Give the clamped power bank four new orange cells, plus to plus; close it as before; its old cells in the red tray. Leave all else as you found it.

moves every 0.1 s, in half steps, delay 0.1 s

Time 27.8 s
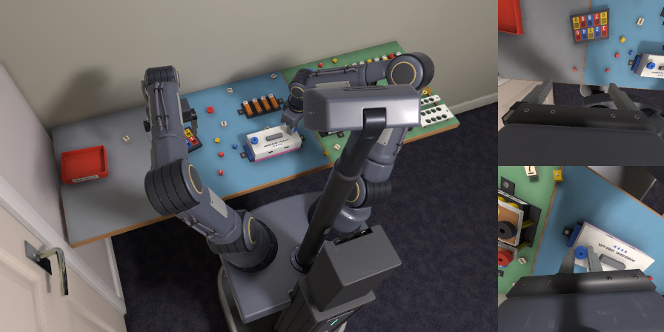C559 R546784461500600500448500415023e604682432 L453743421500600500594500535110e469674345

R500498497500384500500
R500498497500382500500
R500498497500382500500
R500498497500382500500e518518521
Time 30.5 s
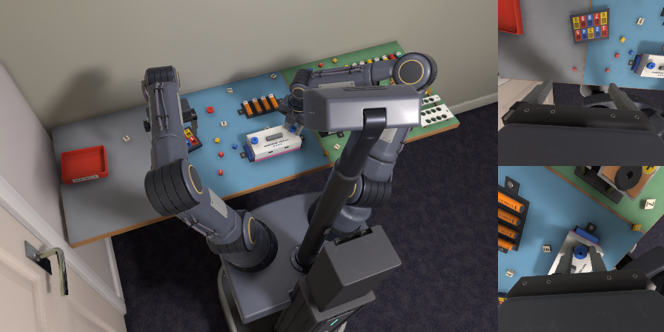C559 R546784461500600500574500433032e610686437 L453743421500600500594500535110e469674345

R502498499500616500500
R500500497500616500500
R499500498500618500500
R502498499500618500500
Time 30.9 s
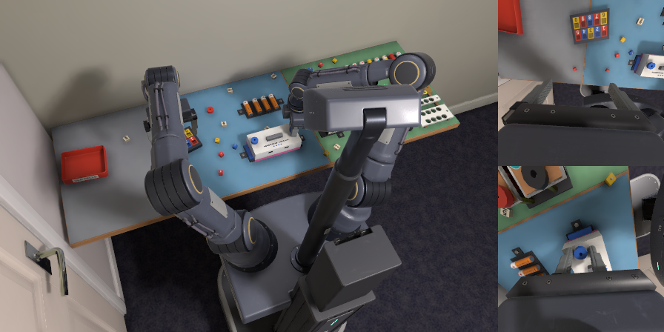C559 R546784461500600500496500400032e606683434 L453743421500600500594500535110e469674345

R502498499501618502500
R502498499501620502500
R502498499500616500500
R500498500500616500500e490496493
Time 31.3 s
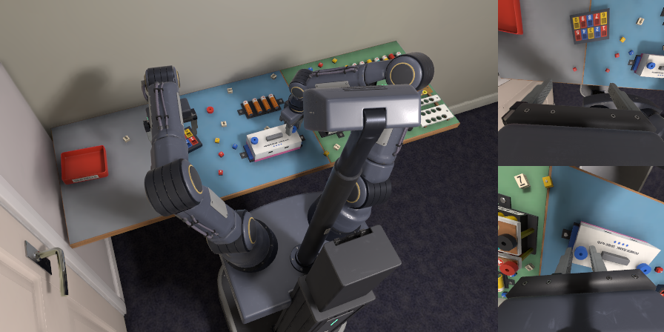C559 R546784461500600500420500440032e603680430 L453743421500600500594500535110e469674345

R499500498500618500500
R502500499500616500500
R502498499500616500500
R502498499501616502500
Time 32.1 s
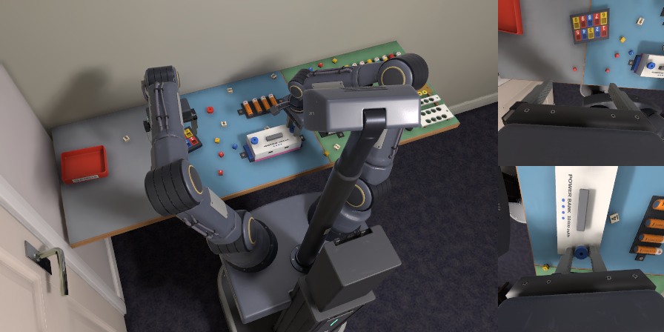C559 R546784461500600500458500591032e596677425 L453743421500600500594500535110e469675345

R502498499500616500500
R502498499501610502478
R500498497501570502500
R500500497500524500500
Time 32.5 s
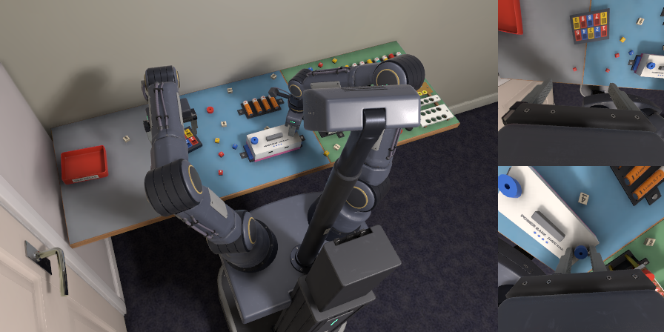C559 R546784461500600500537500593032e593676422 L453743421500600500594500535110e469675345

R502500499
hold
hold
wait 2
R500498497500450500500
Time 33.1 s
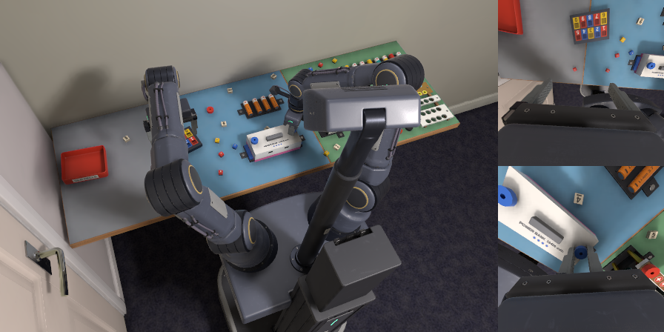C559 R546784461500600500541500591023e592676422 L453743421500600500594500535110e469675345

R500498497500402500500e518506517
R500498497500384500500
R500498497500382500500
R500498497500378500500
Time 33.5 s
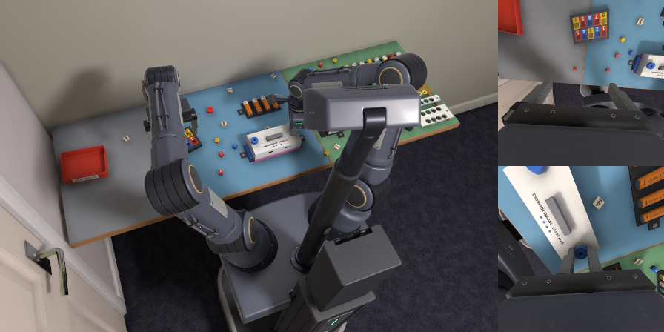C559 R546784461500600500485500599023e595676424 L453743421500600500594500535110e469674345

R500498497500380500500
R500498497500380500500
R500498497500380500500
R500498497500382497500
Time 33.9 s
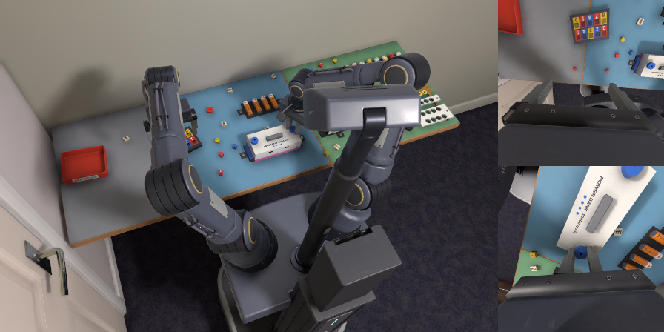C559 R546784461500600500413499550023e598678427 L453743421500600500594500535110e469674345

R500498497500382497500
R500498497500382500500
R502498496502380499500e518512517
R502498496502384499500
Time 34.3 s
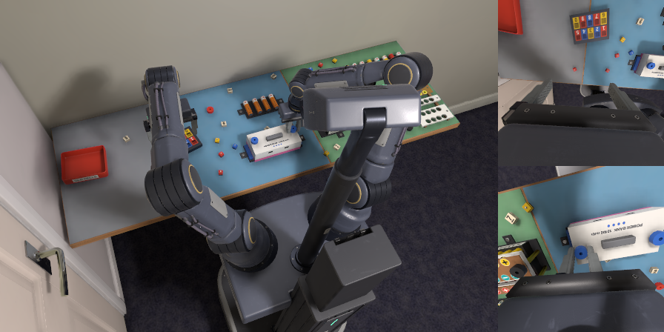C559 R546784461499600500407499464023e601680429 L453743421500600500594500535110e469674345

R502498496500384497500
R502498496500382497500
R503498498502382499500
R503498498502380499500
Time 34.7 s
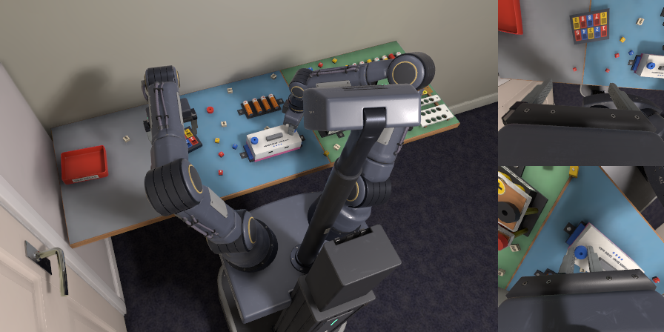C559 R546784461500600500468500405023e605682433 L453743421500600500594500535110e469674345

R502498499502382499500
R502498499502384499500e517518520
R502498499502382499500
R502498499500384500500
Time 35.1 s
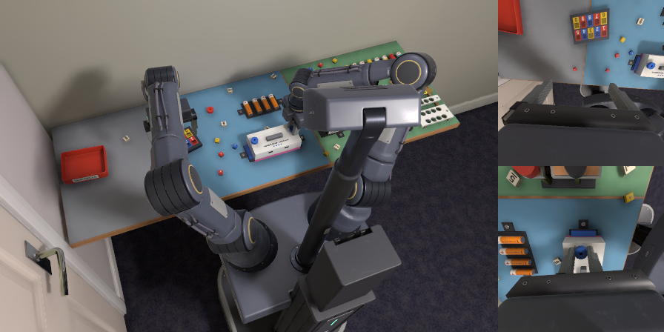C559 R546784461500600500554500416023e608685436 L453743421500600500594500535110e469674345

R502498499500380500500
R502498499502380499500
R502498499500384500500
R502498499500384500500
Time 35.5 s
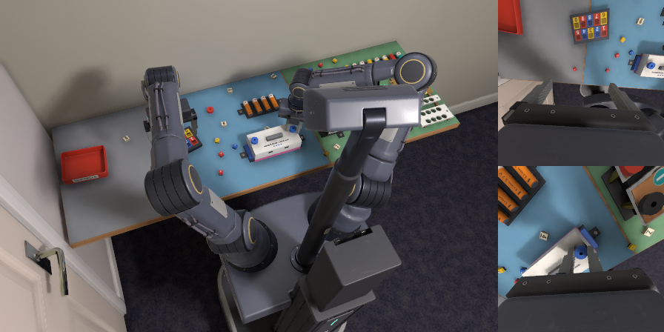C559 R546784461500600500599500488023e612689440 L453743421500600500594500535110e469674345

R502498499500388500510e518526524
R502498499500430500509
hold
hold
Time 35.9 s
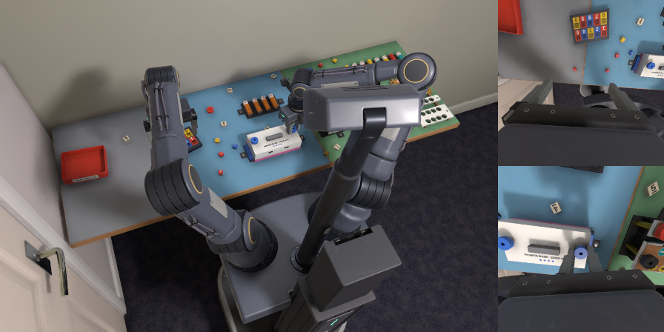C559 R546784461500600500582500557023e615693444 L453743421500600500594500535110e469674345

R502498499500500500500
hold
hold
hold
R500500497500550500500
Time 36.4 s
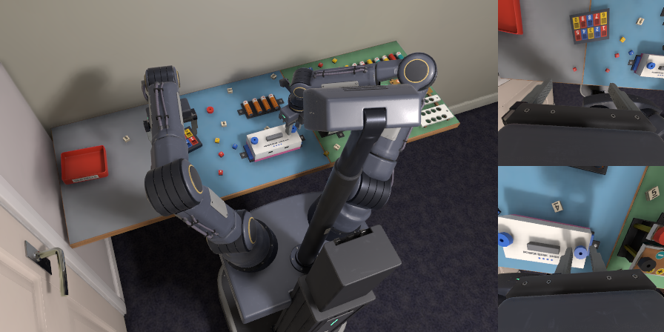C559 R546784461500600500581500559032e615693444 L453743421500600500594500535110e469674345

R500500497502598499500
R499498498502618499500
R500498497501620502500
R502498499501618502500
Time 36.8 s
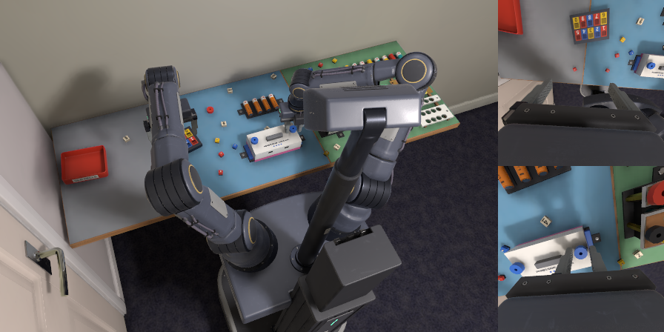C559 R546784461501600500600499505032e612690441 L453743421500600500594500535110e469674345

R502498499500618500500
R499498498500618500500e486488488
R499498498500620500500
R502500499500616500500
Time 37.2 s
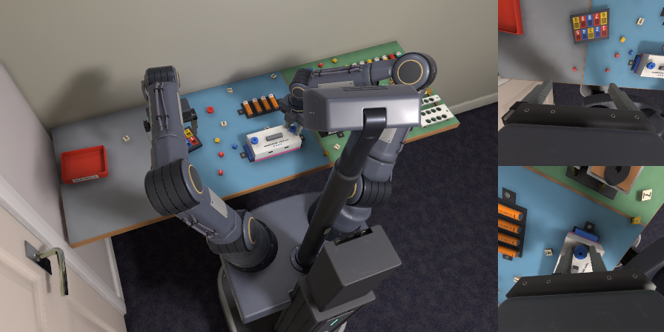C559 R546784461500600500567500426032e609685437 L453743421500600500594500535110e469674345

R502500499500616500500
R500498497501616502500
R500498497501620502500
R502498499500618500500
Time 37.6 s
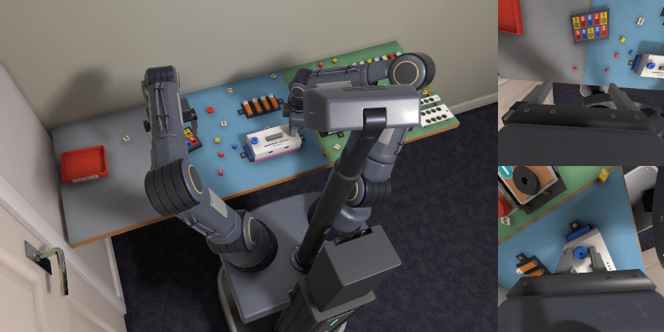C559 R546784461500600500474500403032e605682432 L453743421500600500594500535110e469674345

R502500499500616500500
R502498499500620500500
R502498499500620500500
R500498500500618500500
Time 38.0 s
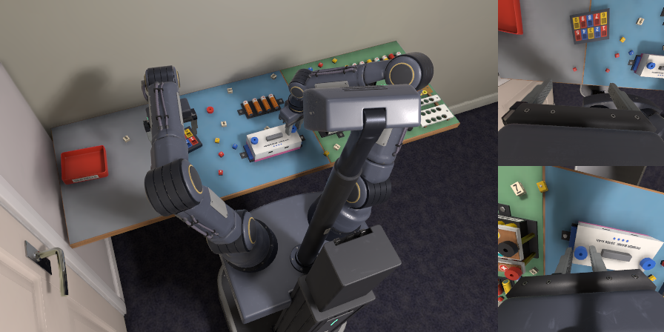C559 R546784461500600500414500449032e602680430 L453743421500600500594500535110e469674345

R500500497500618500500e490496493
R502500499501618502500
R502500499501618502500
R500498497500618500500 L502498499
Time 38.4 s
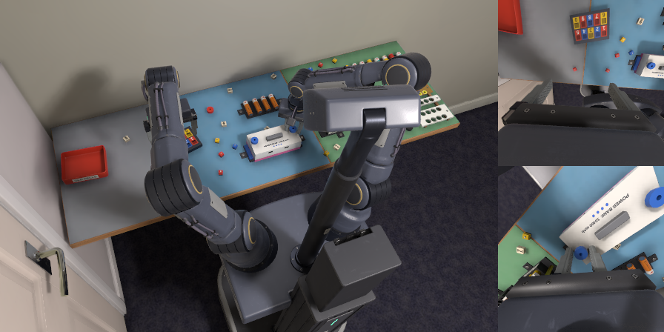C559 R546784461500600500406500534032e599679427 L453743421500600500594500535110e469675345

R500498497500618500500
R502498499500618500500
R502498499500618500500
R502500499501618502500
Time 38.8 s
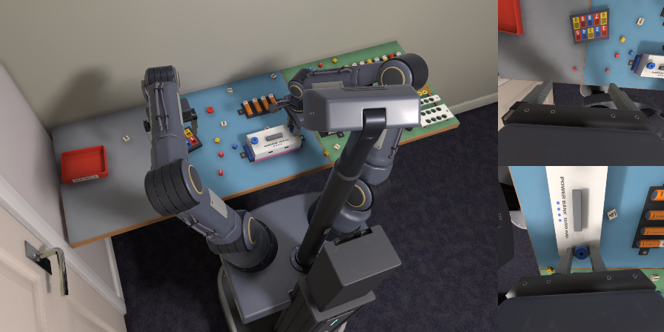C559 R546784461500600500467500594032e596677424 L453743421500600500594500535110e469674345

R502500499501610502478
R502498499500570500500
R500498500500524500500
hold
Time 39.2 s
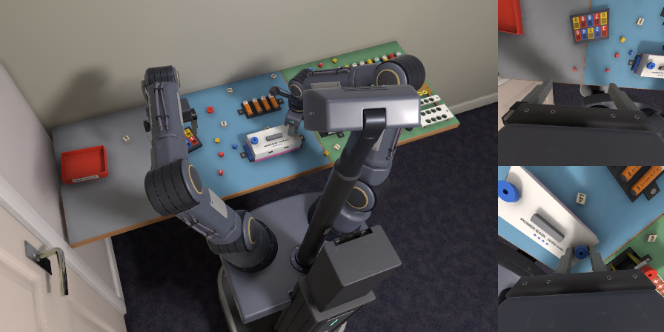C559 R546784461500600500540500591024e593676422 L453743421500600500594500535110e469674345

hold
hold
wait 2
R500500497502454499500
R500498497502408499500
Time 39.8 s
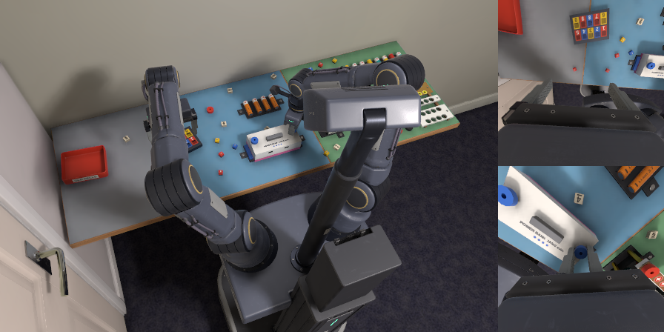C559 R546784461500600500541500591023e593676422 L454743421500600500594500535110e469674345

R500498497500390500500e519508516
R500498497500390500500
R500498497500390500500
R500496497500388500500
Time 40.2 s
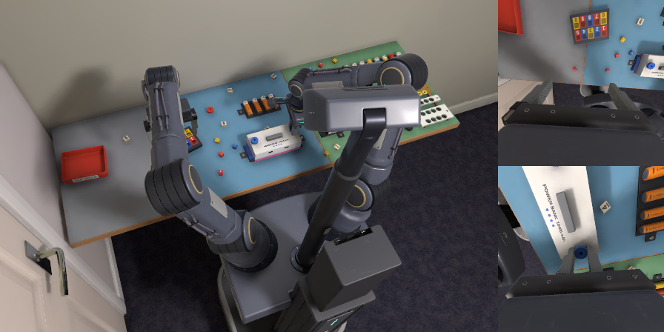C559 R546784461500600500469500595023e596677425 L454743421500600500594500535110e469675345

R500496497500388500500
R500496497500388500500
R500496497500388500500
R500496497500392500500
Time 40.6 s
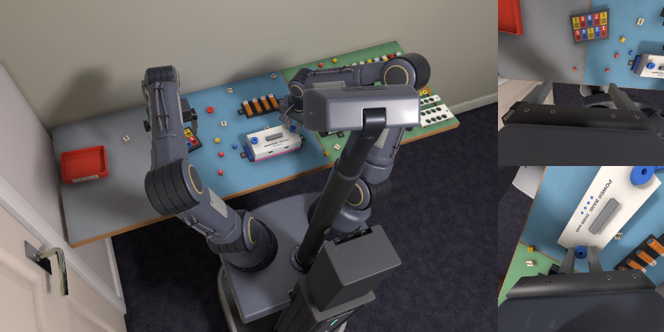C559 R546784461500600500409500540023e599678427 L453743421500600500594500535110e469675345

R500494497500390500500
R502494496500392500500
R502494496500390500500e519510516
R502494496500396500500
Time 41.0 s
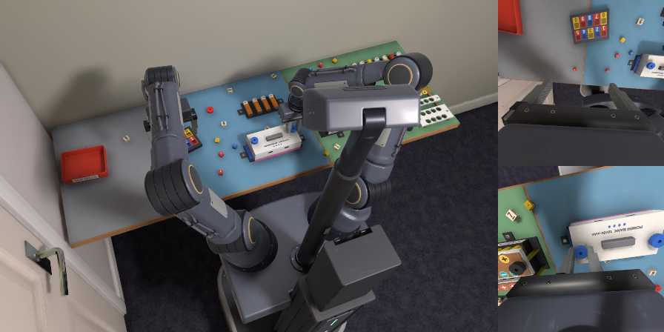C559 R546784461500600500408500462023e601680429 L453743421500600500594500535110e469675345

R502494496500438500500
R502494496500478500500
hold
hold
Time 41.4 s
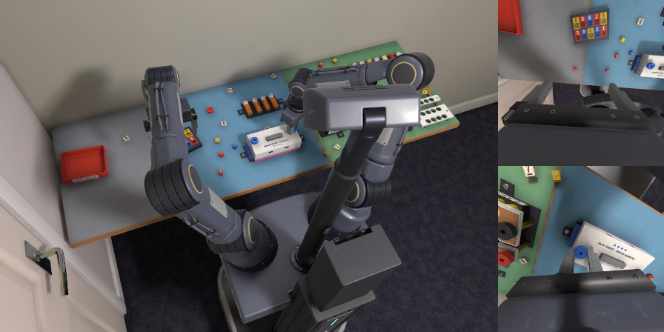C559 R546784461500600500437500422023e604681431 L453743421500600500594500535110e469674345

R502494496500456500500
R502494496500410500500
R502494496500392500500
R502494496500392500500
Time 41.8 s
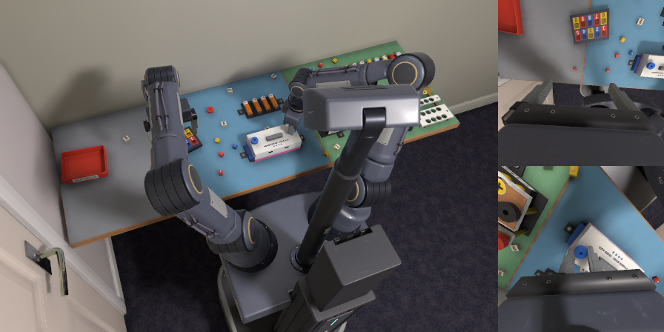C559 R546784461500600500467500406023e605682432 L453743421500600500594500535110e469674345

R503494498500390500500
R503494498502390499500
R502494499502390499500
R502498499500390500500e516518521
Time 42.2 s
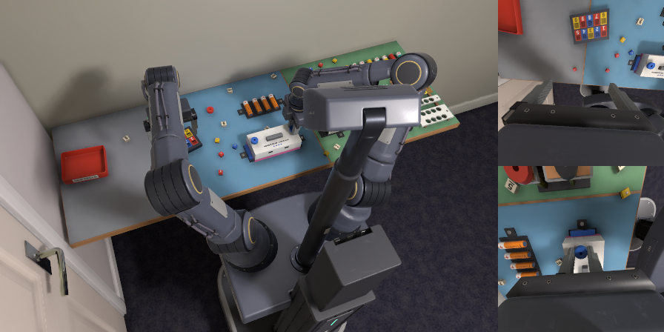C559 R546783461500600500545500411023e608684434 L454742421500600500594500535110e469674345

R502500499499390498500
R502500499500390500500
R499498498500390500500
R500498497500390500500
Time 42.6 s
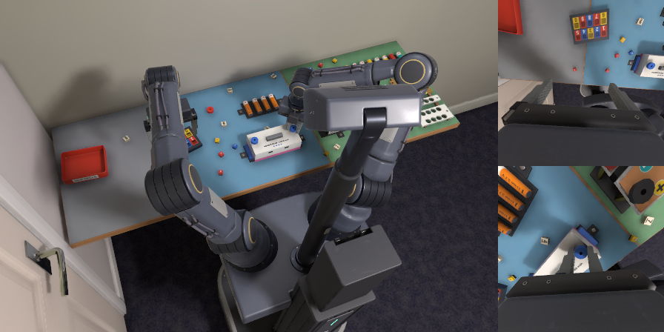C559 R546783461500600500599500483023e612688439 L453743421500600500594500535110e469674345

R502498499500392500500
R502498499500396500500e518526521
R502500499500436500500
hold
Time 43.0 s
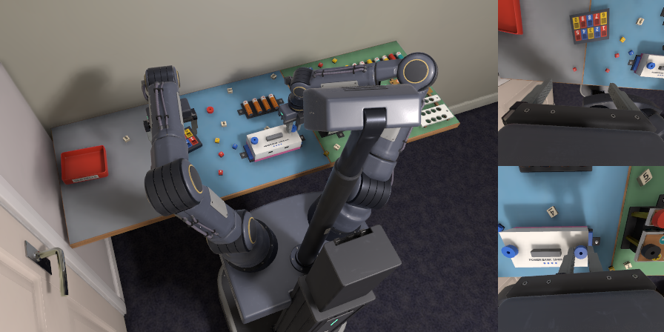C559 R546783461500600500586500550023e615692442 L453743421500600500594500535110e469674345

hold
hold
R502494499500500500500
R500488500500506500500
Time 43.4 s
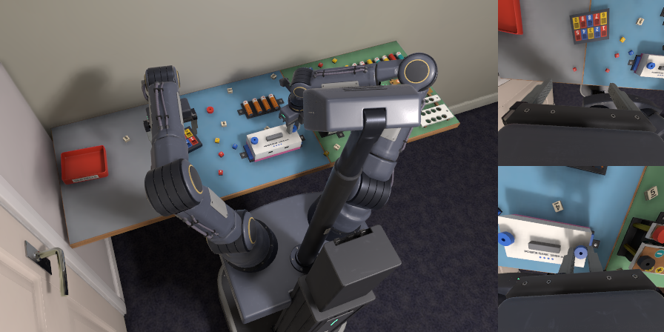C559 R546783461500600500581500559023e615693443 L454743421500600500594500535110e469674345

R496480505500540500500
R493478508500578500500
R491482512500600500500
R490488513500612500500
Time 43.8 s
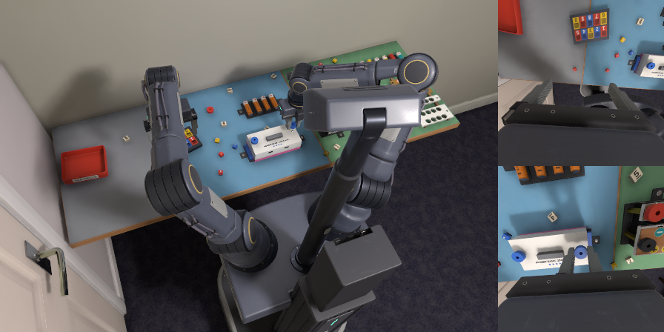C559 R545779462500600500597500524023e614690441 L454743421500600500594500535110e469674345

R491492514500618500500
R492494513503616500500
R492496513503614500500
R491498514500616500500
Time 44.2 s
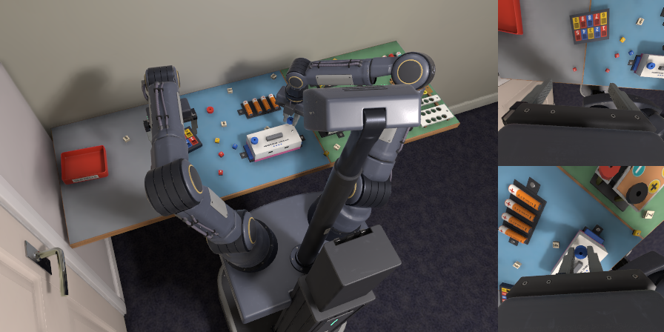C559 R543778465500600501581500442023e609687438 L453743421500600500594500535110e469674345

R491498514500618500500e478496501
R490500513500616500500
R490500513501618502500
R491500514501618502500
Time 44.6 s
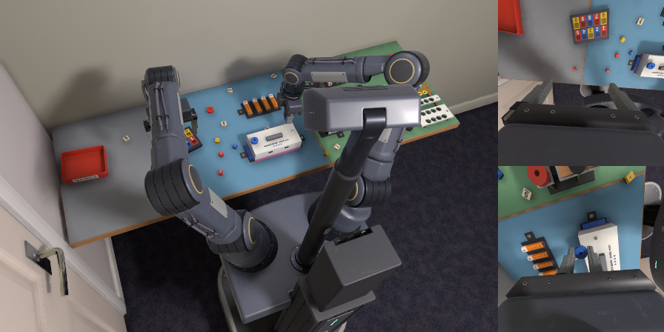C559 R541778469500600500508500400023e604685437 L453743421500600500594500535110e469674345

R492500513500618500500
R492502513500616500500
R491506514500614500500
R491516512501606502500
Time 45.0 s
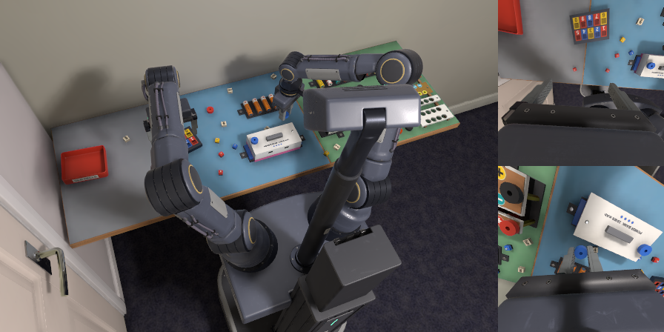C559 R539779472500600500429500430023e598683436 L453743421500600500594500535110e469674345

R496544508501568502500
R500572500500524500500e480522533
R502572499
R502556499
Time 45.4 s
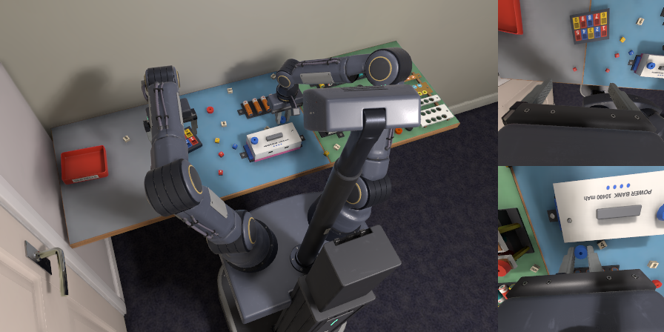C559 R537790474501600500406500465023e593685440 L453743421500600500594500535110e469674345

R502538499
R502528499500500500510
R502512499
hold
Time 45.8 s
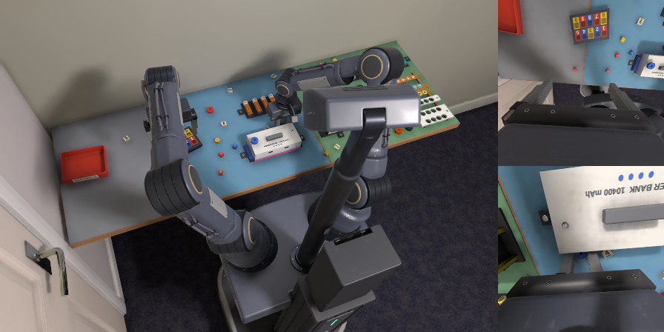C559 R538798474501600500406500465023e590689444 L453743421500600500594500535110e469674345

hold
hold
hold
R499474498
R499446498
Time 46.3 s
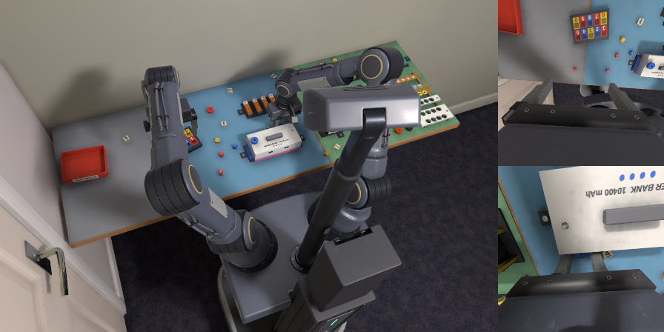C559 R538798474501600500406500465033e590689444 L453743421500600500594500535110e469674345

R502420499
R499410496501506502503
R482426479500540500500
R463450460500578500500
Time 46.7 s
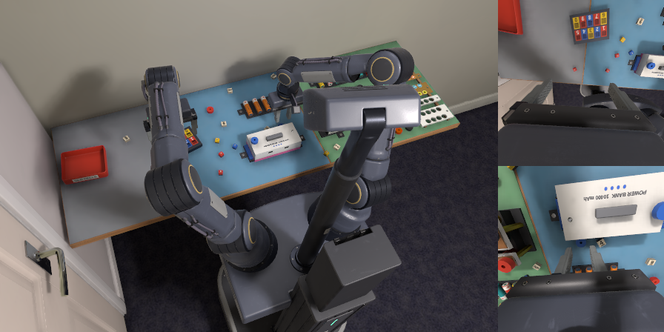C559 R537783473500600501406500466033e594684437 L453743421500600500594500535110e469674345

R453476448500600500500
R452492446500606500500
R451498445500610500500
R451500445501610502500e460492480
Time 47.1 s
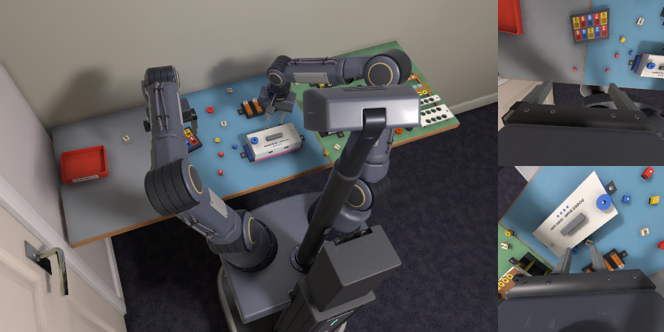C559 R528776464500600500406500533036e588680431 L453743421500600500594500535110e469674345

R451502445501610502500
R453506448498606501500
R462516456498588501500
R473528468501564502500
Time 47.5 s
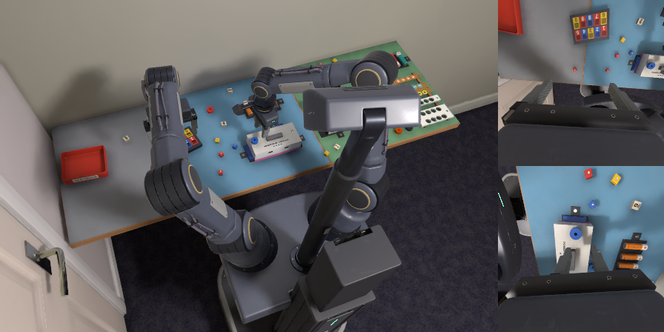C559 R517777452500600500459500591036e578678425 L453743421500600500594500535110e469674345

R487534482501536502500
R498532494500512500474
R502520499
hold
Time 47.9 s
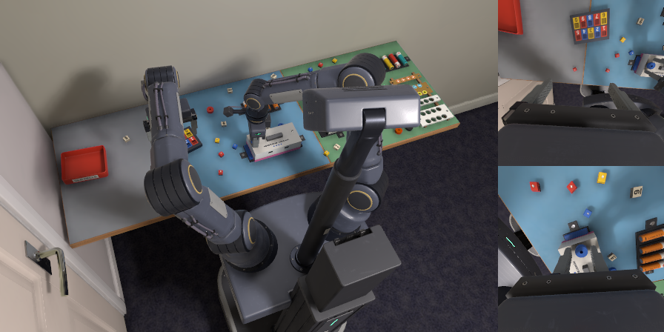C559 R513784448500600500489500599036e572679424 L453743421500600500594500535110e469674345

hold
hold
hold
hold
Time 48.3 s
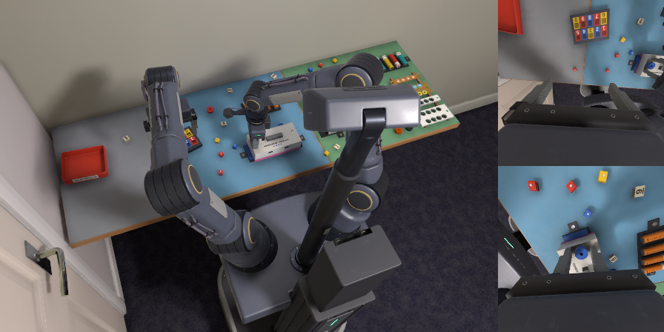C559 R513784448500600500488500599035e571679424 L453743421500600500594500535110e469674345

hold
hold
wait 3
R503500498500450500500
R503500498500402500500
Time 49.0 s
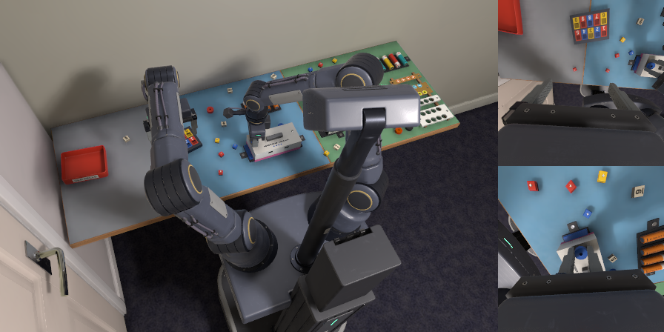C559 R513784448500600500484500599023e571679424 L453743421500600500594500535110e469674345

R503500498500382500500
R502500499500382500500
R502500499500380500500e519516536
R502500499499382498500
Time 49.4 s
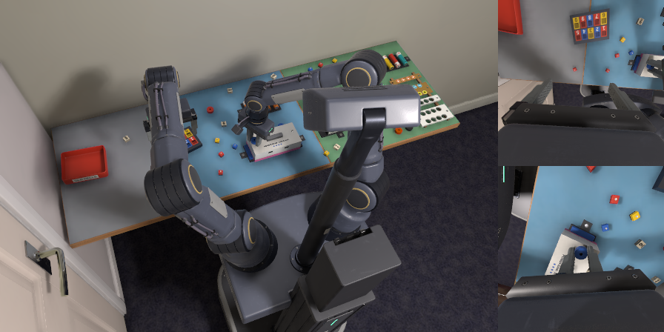C559 R513784448500600501414500551023e575681430 L453743421500600500594500535110e469674345

R502500499499382498500
R502500499499382498500
R500500500499384498500
R500498500499382498500e512522533
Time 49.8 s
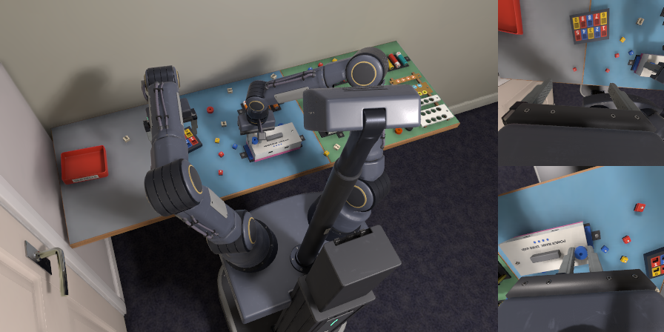C559 R513784448500600500406500466023e579684436 L453743421500600500594500535110e469674345

R500498500502382499500
R499498498502382499500
R499498498502384499500
R499498498500380500500e511526534
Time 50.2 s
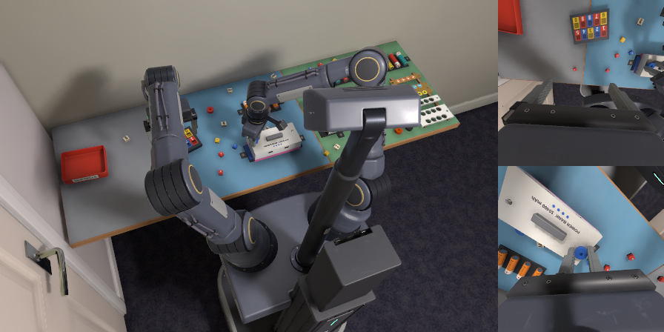C559 R513784448500600500466500406023e582688442 L453743421500600500594500535110e469675345

R499498498500382500500
R499498498500380500500
R498498497500382500500
R498498497500382500500e507532530
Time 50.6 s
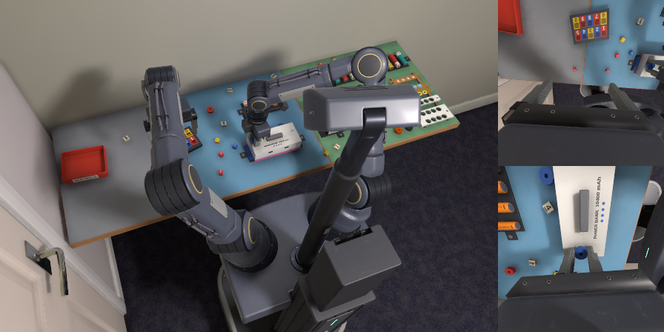C559 R513784448500600500552500415023e585693449 L453743421500600500594500535110e469674345

R499498496500382500500
R499498496500380500500
R499498496500382500500
R499498496500384500500e504536529
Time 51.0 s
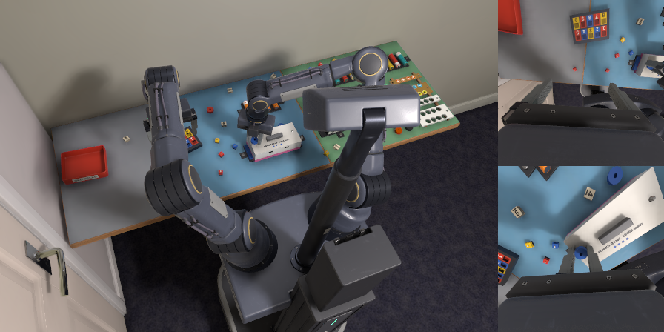C559 R513784449500600500599500487023e587700455 L453743421500600500594500535110e469675345

R499498496500382500500
R501498494502384499500
R502498496502382499500e501538524
R502498496499390498510
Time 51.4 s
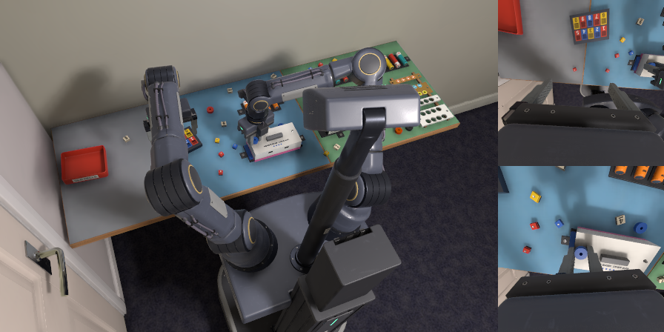C559 R513784449500600500573500568023e588707460 L453743421500600500594500535110e469674345

R502498496499432498509
R502498496502474499500
hold
hold
